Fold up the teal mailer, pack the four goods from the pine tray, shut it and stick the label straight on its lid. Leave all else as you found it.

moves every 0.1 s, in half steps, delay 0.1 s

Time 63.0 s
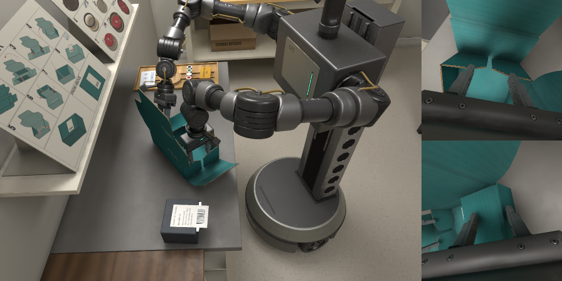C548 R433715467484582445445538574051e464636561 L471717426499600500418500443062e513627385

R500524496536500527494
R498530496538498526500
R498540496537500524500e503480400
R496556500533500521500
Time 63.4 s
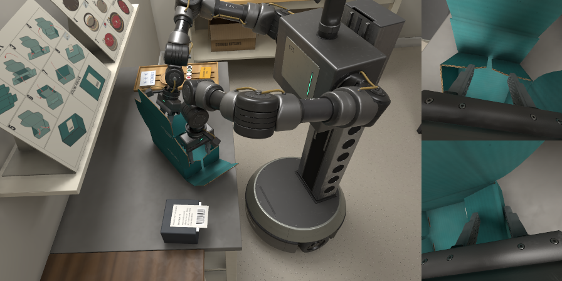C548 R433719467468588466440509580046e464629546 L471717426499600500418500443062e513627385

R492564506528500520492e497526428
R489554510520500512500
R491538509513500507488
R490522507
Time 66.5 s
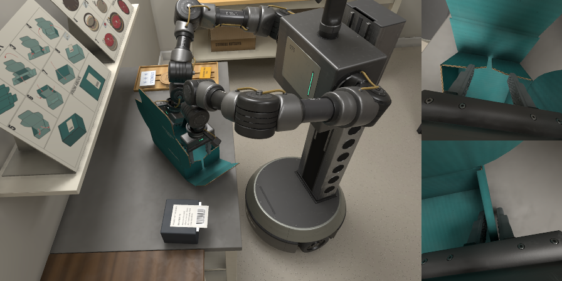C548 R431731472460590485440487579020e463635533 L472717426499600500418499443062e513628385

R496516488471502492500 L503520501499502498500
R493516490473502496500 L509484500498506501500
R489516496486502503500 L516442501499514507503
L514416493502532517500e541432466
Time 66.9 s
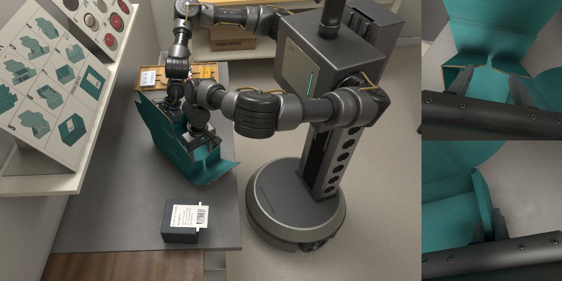C548 R431731470467591475440500580010e462636539 L473715427499600500417499445064e513627385

L515420486503552523500
L513434482500566527500
L513448478498568528497
L519472461492568529500
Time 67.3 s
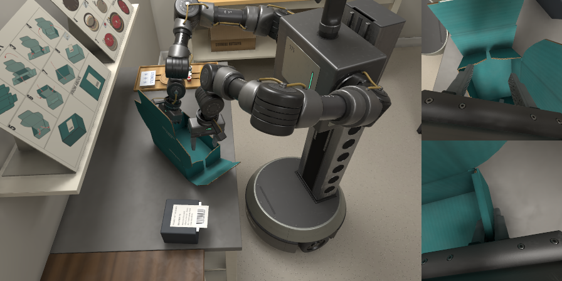C548 R431731470466591475440500580010e462636540 L476699424483598504404484477065e522615376

L525500443488568529500
L528516432483566529500e564510418
L527520430483566529495e570520413
L527518435483564529500e575532413
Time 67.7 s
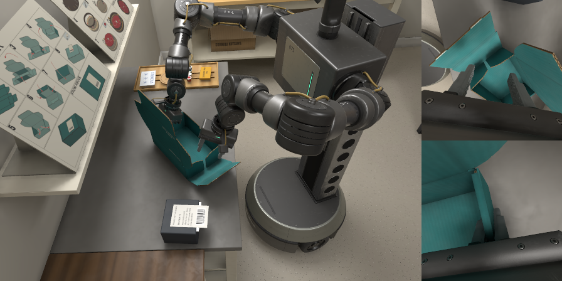C548 R431731470466591475440500580010e462636540 L482698413466594507409465524057e534614361

L529518434484564530500e587546407
L531520433484562530500
L530524431488556533500
L529538420498528546500
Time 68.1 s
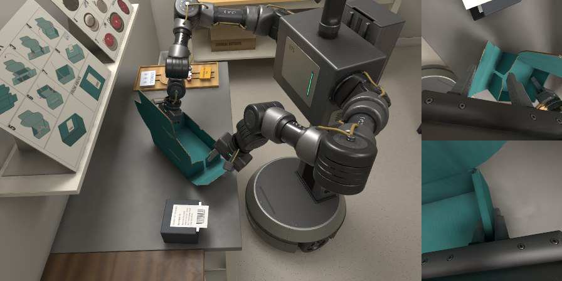C548 R431731470466591475440500580010e462636540 L488701401451586515437453562057e551622343

L527558417514500554500
L519588436521486546500
L507604465520488530500
L499578489
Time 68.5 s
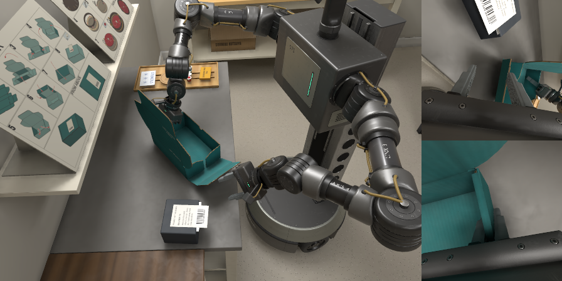C548 R431731470466590475440500580010e462637541 L493714387428566523456432559057e581648326

hold
hold
L496504502
L496504500
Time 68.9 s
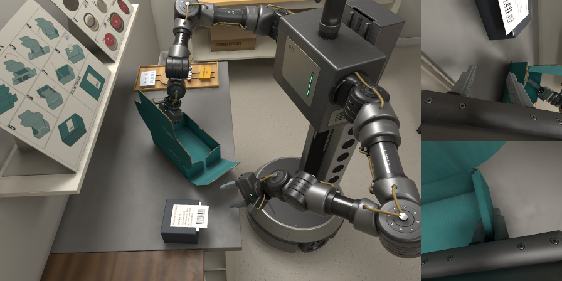C548 R431731470466590475440500580010e462636540 L494720387425562524458429556057e587658325

L486498516503500501500e477490503
L467488546e437488509
L450482570503498501500e400482519
L444478580e384480527
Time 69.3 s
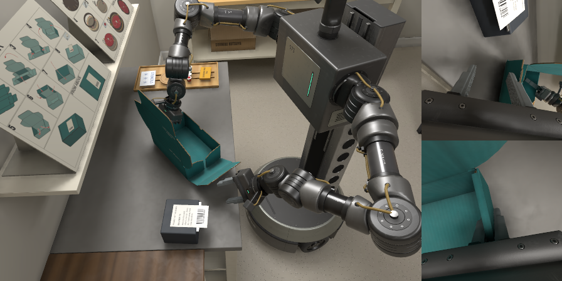C548 R431731470466590475440500580010e462637540 L490719392425561524459427555057e582656326

L444478580500496500500
L446478579501496502500
L443480578
L440488577503500501500
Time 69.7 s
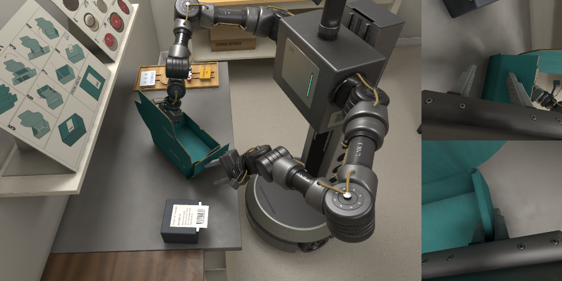C548 R431731470466590475440500580010e462637540 L480714408424560523458427553057e559652333

L438492576499500498495
L439500574492500493500e386448589
L448506562484500486494
L468510539474500480500
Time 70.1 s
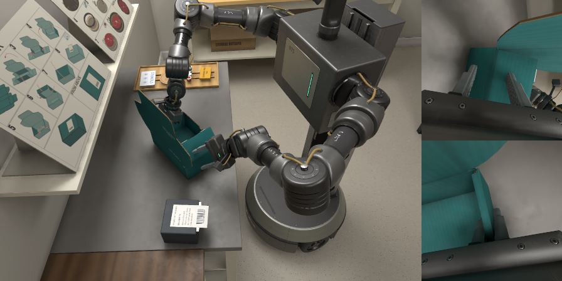C548 R431731470466590474440500580010e462637541 L469713422425563521456429555050e538646346

R493520499 L486516516469500473500
L493518504465500471500
L494520501463500472500
L494522501463500472500
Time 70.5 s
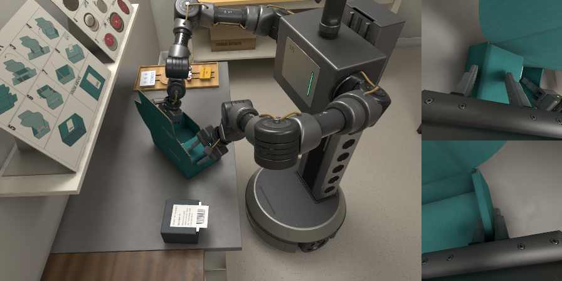C548 R431731470466590475440500580010e462637540 L466715426438579504445453570051e520629370

L496522500462500470497
L496520500464500469500e462474602
L496524497464500469496e466484600
L496532497465500471500
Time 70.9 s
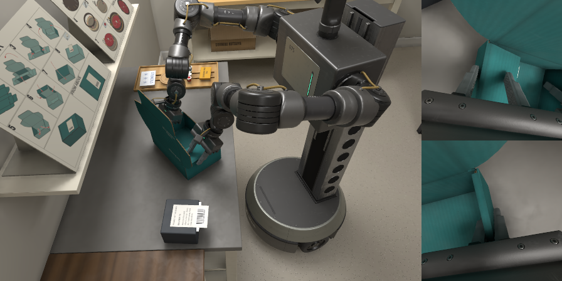C548 R431731470466590475440500580010e462637540 L466718426453587486440479577046e514624385

L498546496469500473500
L503560492472500476500
L505556488477500480492
L508542485484500486500
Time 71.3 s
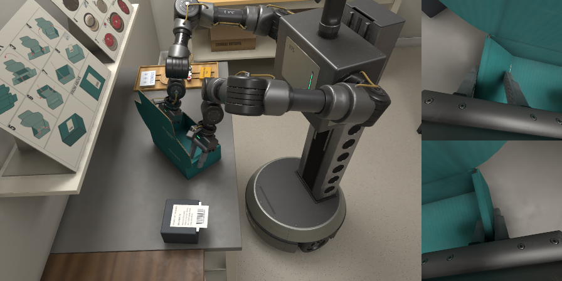C548 R431731470466590475440500580010e462636540 L466726425468589467438506578041e508627402

L505526488491500491490
L504516487
L505512488498500496490
L508510485498500496490
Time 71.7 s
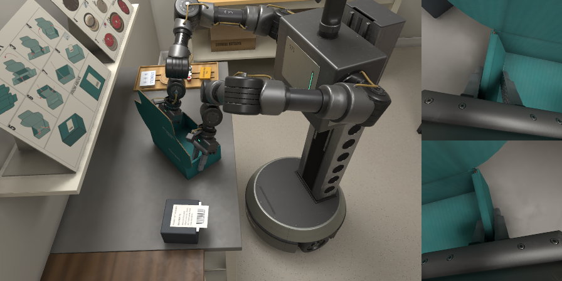C548 R431731470466590475440500580010e462637540 L467728424470588464439512578031e506630406

L508514485496498496490
L506518486
L504522487495498494490
L506522486495498494490
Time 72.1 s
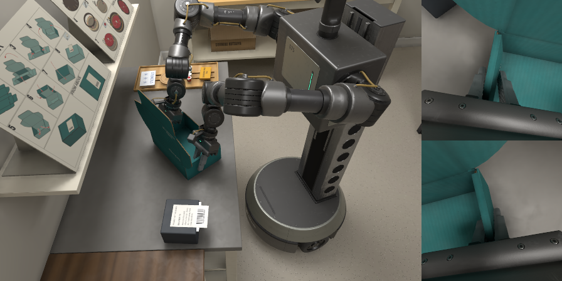C548 R431731470466590475440500580010e462637540 L468728423469588464439510578022e507630404

L505520488495498494490
L504514489494498492493
L501510493
hold
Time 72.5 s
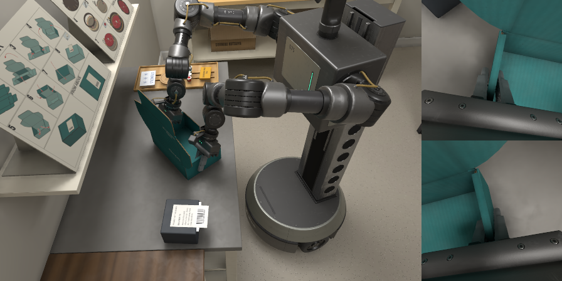C548 R431731470466590475440500580010e462637540 L469729422469588464438511578014e507630404

hold
hold
hold
L499518494497500495508
L500526496497500495510
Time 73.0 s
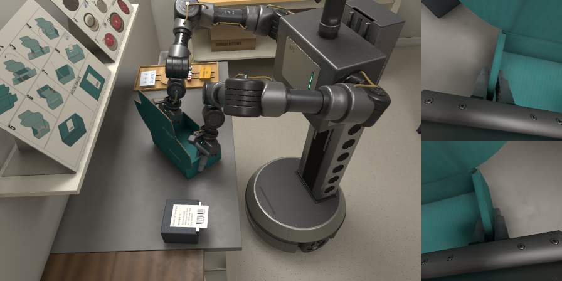C548 R431731470466590475440500580010e462637540 L469729422470588463438511578014e507630404

L498532496498500496497
L497532495497500499494
L497534495
L496538493496500500503
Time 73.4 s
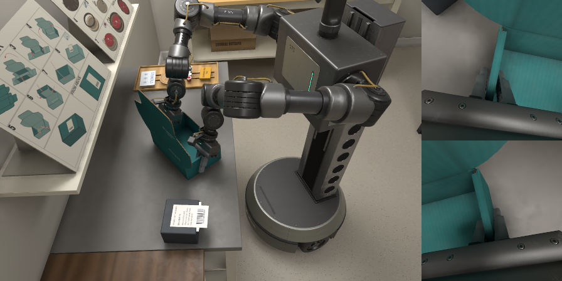C548 R431731470466590475440500580010e462637540 L469731422472589464439512578016e506632404

L496540493
R493520499 L493538495
L492536493
hold
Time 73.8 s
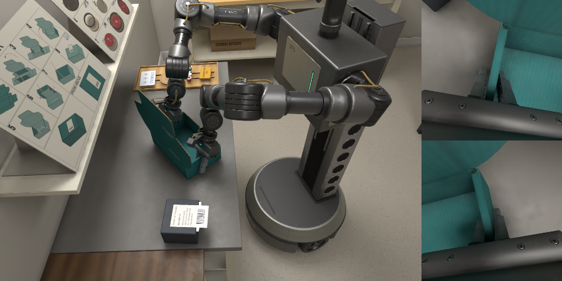C548 R431731470466590475440500580010e462637540 L470732423475590466439513578020e506632403

hold
R494514496496498504500 L488518495503498519488
R496508496496496504500 L486504498512498528500e508496467
R496506496 L487502496508498525500e507494474
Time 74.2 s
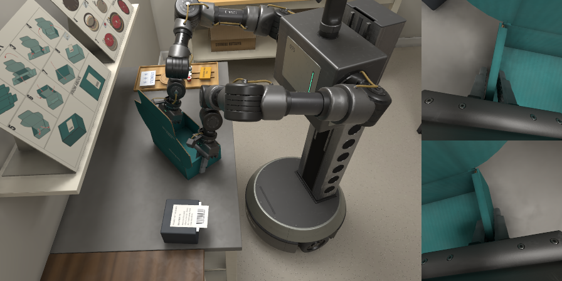C548 R431731470466590474440500580010e462637540 L469732423474591468439510579020e507632401

R495506494496496506500 L490506494500500518500e501498497
hold
hold
hold
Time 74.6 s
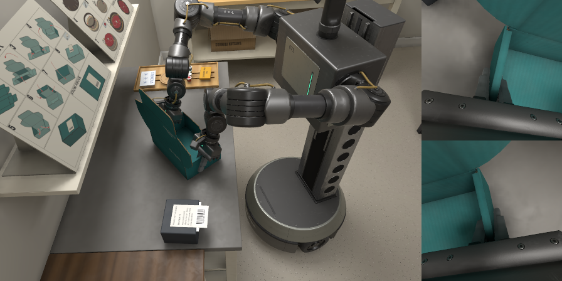C548 R431730470465590474439499579010e462636540 L469731423467591474437500578010e508631397

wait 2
R496510496
hold
Re497502504 Le493504508
Re496500502 Le491502509
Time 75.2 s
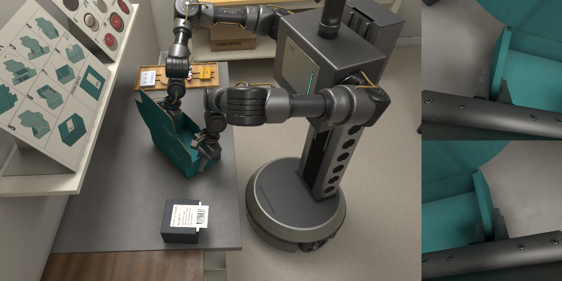C548 R431730470465590474439499579010e462636540 L469731423467590473437500578009e508631397

Re495498503 Le490500512
R497512495e495500503 L493512495e489500510
Re496498500 Le489500510
Re496496500 Le490500512
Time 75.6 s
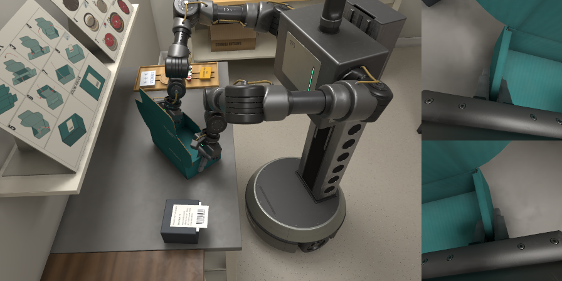C548 R431730470465590474439499579010e461635540 L469731423466590473437500578009e507629398

Re496496500 Le490500512
Re496496500 Le490500512
Re497496499 Le490500512
Re497496499 Le494502510
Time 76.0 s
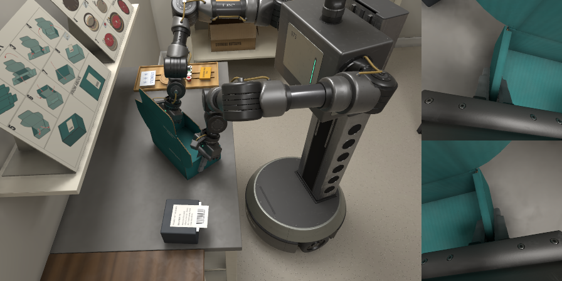C548 R431730470465590474439499579010e460632538 L469731423466590473437500578009e505628399

R497512495496498502500e499496498 Le494500510
Re499498498 Le495502512
R498510496e500498500 L494510496e495500512
Re499500503 Le496502513
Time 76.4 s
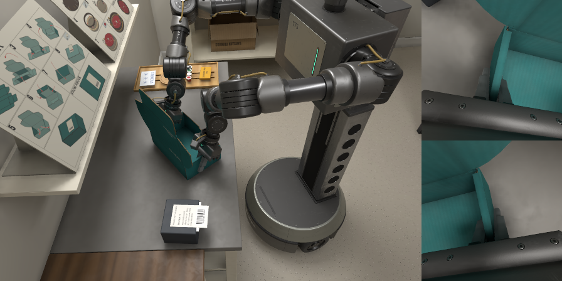C548 R431730470465590474439500579010e460630537 L469731423466590473437500578009e504626400

Re499502503 Le496502511
Re499504503 Le497504508
R498508496 L494508496
hold
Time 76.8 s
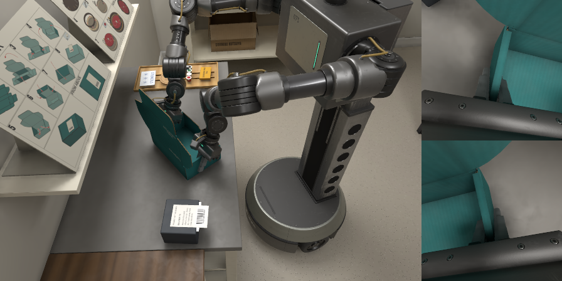C548 R431731470465590474439499579009e460628536 L469731423467590473437500578009e504625400

hold
hold
R508512503494506505500e500522518 L487510491495512507500e503518487
R519514511492516506500e501534529 L479512486492522511500e503526471
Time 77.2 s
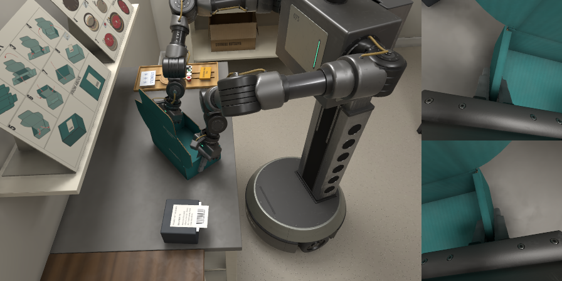C548 R431730470465590474439499579009e460628536 L469731423466590473438500578009e504625400

R533516517494526505500e501534524 L476514483494532510500e509528455
R540518518494530505500e500530513 L472514480496536509500e517526449
R547520517494534505500e502526499 L470514481495538507500e517530444
R547518517494534505500 L470514484494540510500e519530450
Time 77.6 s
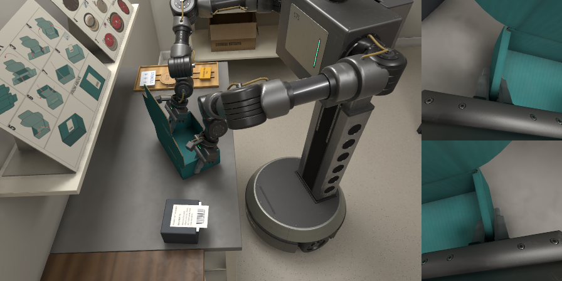C548 R438730475460590482458500591010e460632538 L465731421461590481457500590009e507628390

R543518514494530505500 L471512488496536509500e517520458
R536518509495524507500 L475512490496528509500
R521518503495514507500 L480512492496518509500
hold
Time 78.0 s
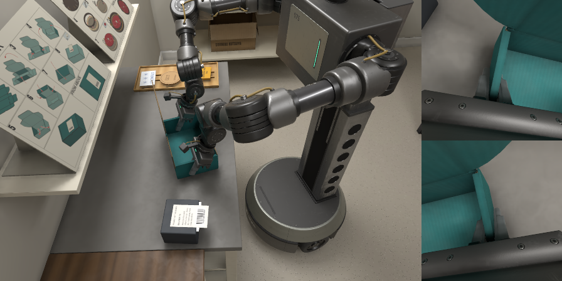C548 R445731478458590489475500597010e461633535 L461731420458590488474501597009e509629384

L488512495496504511500
hold
L490512494
hold
R500518496496498509511 L490512494496504511511
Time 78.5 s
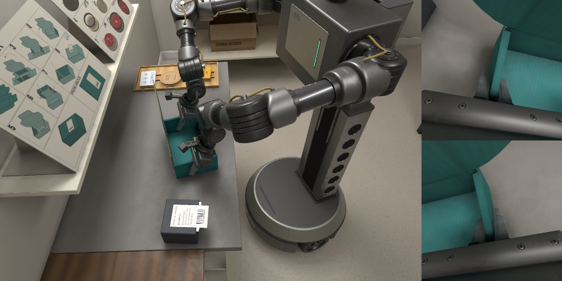C548 R445731478458590489475500597010e461633535 L461731420458590488475501597009e509629384

hold
R501516497
L493512495498502510500
R501512502499502507512 L496508496499500507512
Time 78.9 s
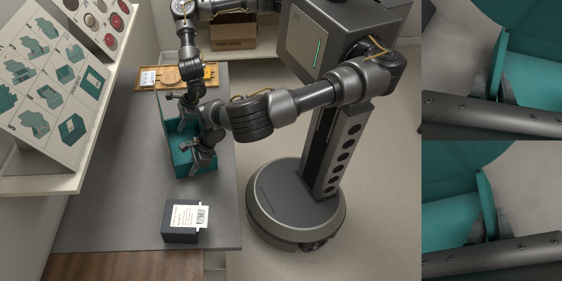C548 R446730477458590487474501597021e461633535 L461730420457589488476501597020e509629384

R504504503 L500502496499500507500
R512482505500500504500 L511480499500500504500
R525450510501500497500 L527446504501500497500
R533418512502500490500 L536414509504500489500
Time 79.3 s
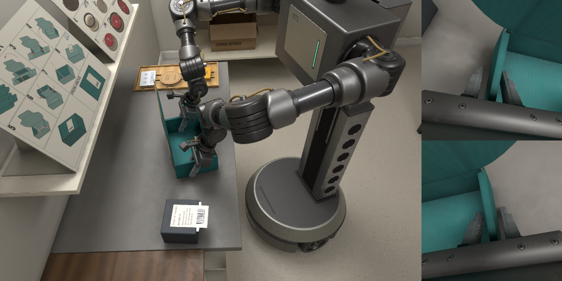C548 R448727478458590488474501596033e460630536 L463726420457590488475501597032e510626382

R536402513506502481500 L539400510505500479500
R523420531508502476520e502428530 L541412484508500476505e523424466
R500456558507506474500e502452562 L545432439512502478500e550438421
R484488584505508475539 L553452401515502481508e575458386
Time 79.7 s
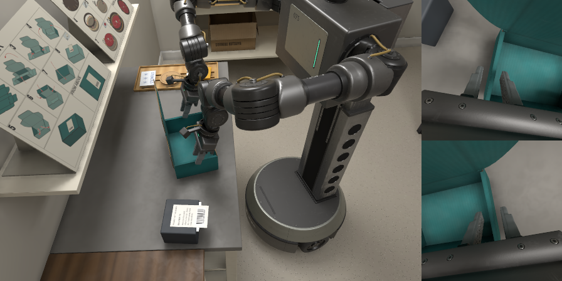C548 R453711484471595491476501597035e460617542 L471709417470595493476499597037e515611375

R480500593503508476500 L555458387518502482500e591468378
R481498595504508478540 L544466410515500486500
R480496598504508478527 L526482453
R480496598504508478532 L510496488
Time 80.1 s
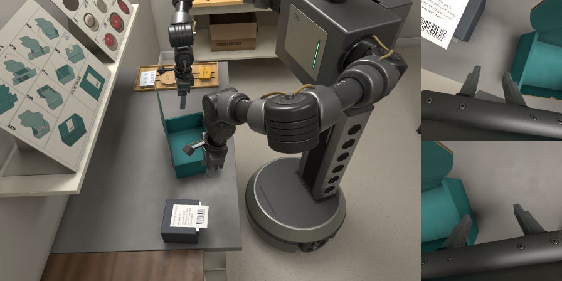C548 R450711500484599495481502598085e461616557 L479703400478598502476492597040e527607358

R476500599504508478500 L498500501
R478508603504508482500 L498500501500500500500
R481516608504508489500e525506575
R483524616503510496500e531510583
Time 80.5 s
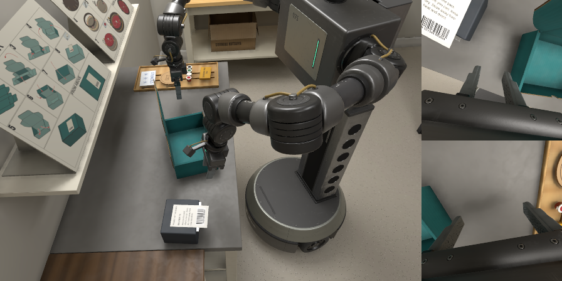C548 R445712520498600498486502599110e465616572 L479703400479598502476492597040e529606356

R481528622500510500500e537516587
R480532624500508500500e539518581
R480534624500508500500e541516576
R481532622500508500500
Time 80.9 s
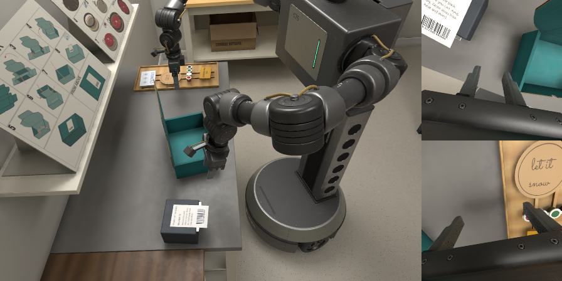C548 R441718547499600498493502600110e474620592 L480703400478598503476492597040e529606356

R482530619500508500500
R485522595500508500500
R492512551501504502500
hold
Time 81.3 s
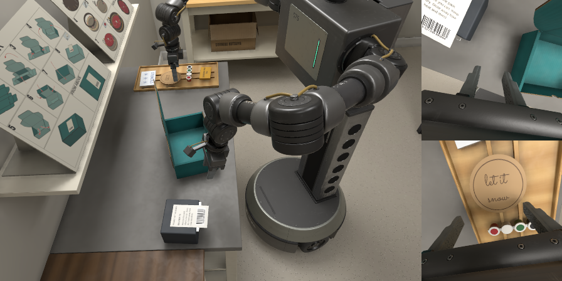C548 R438723566499600498498502600110e480623601 L480703400478598502476492597040e529606356

L499502498
hold
hold
hold
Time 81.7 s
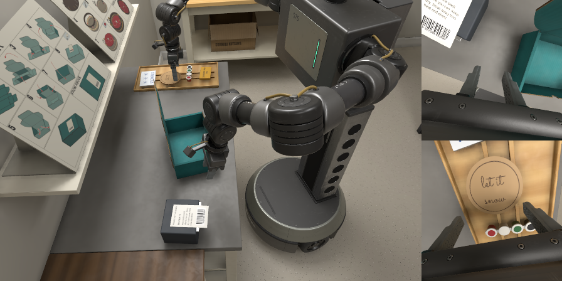C548 R438722566498600498497502600110e480623601 L480703400479598503476492597040e529607356

R501500502
R502500504
L500500500
hold
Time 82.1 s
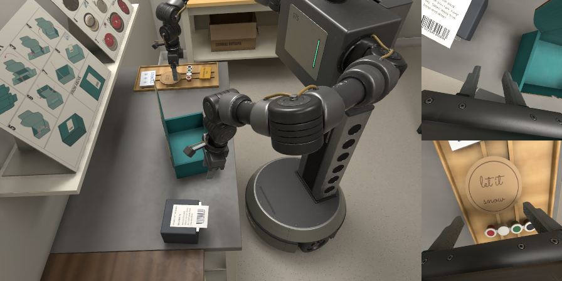C548 R438723566498600498497502600110e480623601 L480703400479598503476492597040e529607356

hold
R494520510501502497500
R488540517503502496500
R489548514503502496500
R492542506
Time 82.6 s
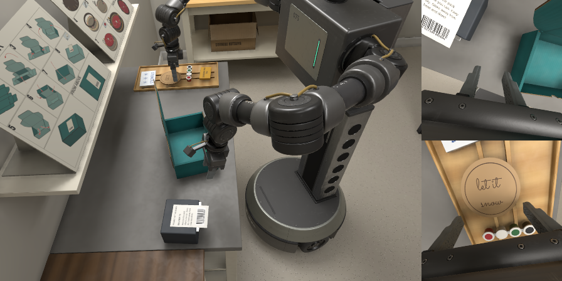C548 R437726568500600499498501600110e479625600 L480703400478598503476492597040e529607356

R487524500
R481508498500500500497
R481498498
R491500500500500500497
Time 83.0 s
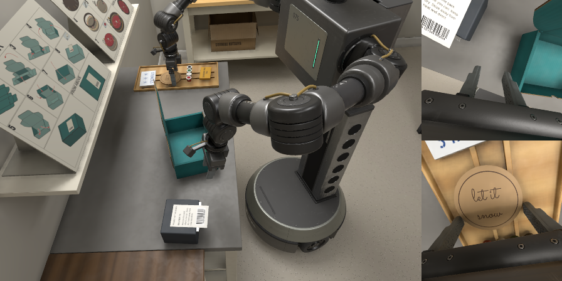C548 R434732569501600500499500600108e477628596 L480703400478598503476492597040e529607356

R498502501500500500497
R501502502501500502497
R501502502501500502497
R501502502500500500497
